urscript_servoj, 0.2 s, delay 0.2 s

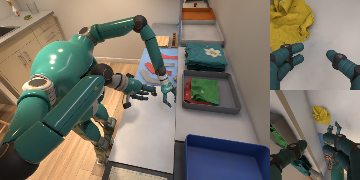R joints 89 80 -55 128 84 -63 -102, 461 -138 414, 58 39 -72, -81 17 -56, 27, tips 0 -22 145, 12 21 147, -12 21 147. L joints 110 34 -144 87 -47 -5 -95, 580 109 88, 43 -36 -83, -69 -73 -4, 39, tips 0 29 146, 12 -27 147, -12 -27 147. Torso joints 486. Base. Camera 526 -557 877, -20 67 -71, 97 22 -7
servoj([1.5515, 1.4028, -0.9559, 2.2335, 1.4576, -1.1029, -1.7773]) # right
rq_move(201) # right
set_thumb([0.000, -0.022, 0.145]) # right
set_index([0.012, 0.021, 0.147]) # right
set_middle([-0.012, 0.021, 0.147]) # right
servoj([1.9235, 0.5958, -2.5135, 1.5209, -0.8221, -0.0818, -1.6579]) # left
rq_move(177) # left
set_thumb([0.000, 0.029, 0.146]) # left
set_index([0.012, -0.027, 0.147]) # left
set_middle([-0.012, -0.027, 0.147]) # left
set_torso([0.486])
set_base([0.000, 0.000, 0.0000])

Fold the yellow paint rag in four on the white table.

servoj([1.3527, 1.4852, -0.9500, 2.2461, 1.5218, -0.8652, -1.8125]) # right
set_thumb([0.000, -0.023, 0.146]) # right
servoj([1.9319, 0.4631, -2.5250, 1.3602, -0.7594, 0.0241, -1.5741]) # left
rq_move(178) # left
set_index([0.012, -0.027, 0.146]) # left
